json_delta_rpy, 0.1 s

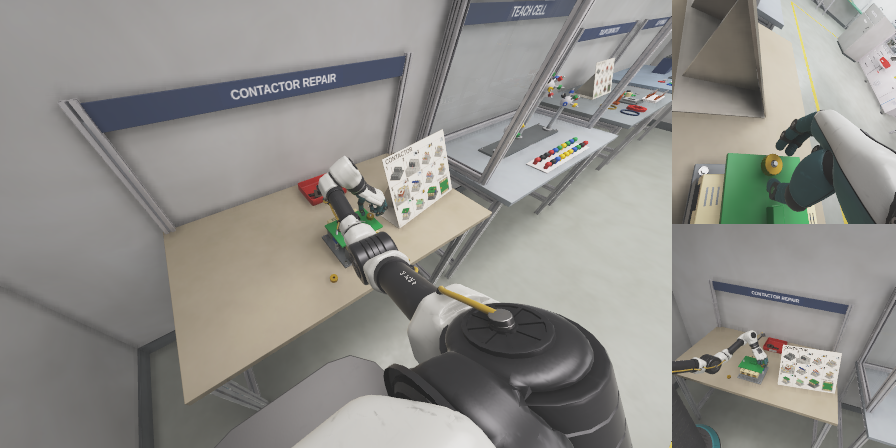R 520 -478 132, 0 0 -100, -44 -90 0, 37, tips 14 21 124, 23 72 125, 6 73 125, -10 40 65, -21 39 59. Base. Head -32 46. Camera 62 -47 708, 59 -36 -72, -52 -85 0

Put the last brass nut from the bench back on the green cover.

{"arm": {"position": {"x": -0.2, "y": -0.8, "z": 2.8}, "rotation": {"roll": 0.0, "pitch": 0.1, "yaw": 3.5}}}
